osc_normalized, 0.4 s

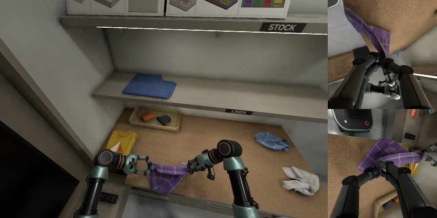R 392 -132 977, 1 54 -84, 0 84 54, 0, tips 0 -15 143, 12 -3 144, -12 -4 145. L 404 64 977, 11 -80 -59, 92 -15 37, 0, tips 0 1 144, 12 -3 148, -12 -1 146. Base. Head 0 42. Camera 134 -1 1619, 74 0 -67, 0 -100 0

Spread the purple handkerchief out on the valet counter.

[0.006, 0.000, -0.002, 0.000, 0.000, 0.000, 1.00, 0.000, 0.000, 0.000, 0.000, 0.000, 0.000, 0.000, 0.000, 0.000, 0.006, 0.000, -0.002, 0.000, 0.000, 0.000, 1.00, 0.000, 0.000, 0.000, 0.000, 0.000, 0.000, 0.000, 0.000, 0.000, 0.000, 0.000, 0.000, 0.000, 0.000]
